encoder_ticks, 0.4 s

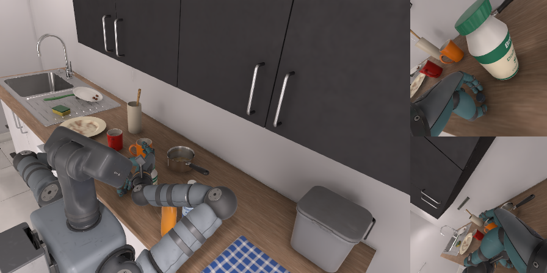R joints 122 13 -102 132 8 -58 -155, 323 203 302, -4 100 -3, 100 4 0, 96, tips 15 -12 123, 21 106 124, 4 106 125, -13 106 121, -28 104 102. L joints 120 95 -129 137 46 -74 76, 359 328 14, -1 0 -100, -90 -44 1, 35, tips 15 -22 124, 24 -72 125, 6 -73 125, -10 -40 66, -22 -39 60. Torso joints 707. Camera -140 -519 872, 66 56 -51, 68 -73 9
3433,2198,885,3547,2139,1388,289,96,15,-12,123,21,106,124,4,106,125,-13,106,121,-28,104,102,3414,3129,579,3610,2572,1203,2909,35,15,-22,124,24,-72,125,6,-73,125,-10,-40,66,-22,-39,60,707

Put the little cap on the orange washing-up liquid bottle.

3432,2198,885,3546,2139,1388,289,96,15,-12,123,21,107,124,4,107,125,-13,106,121,-28,105,102,3414,3128,579,3608,2572,1204,2909,31,15,-24,124,24,-70,125,6,-69,125,-10,-40,66,-21,-39,60,707
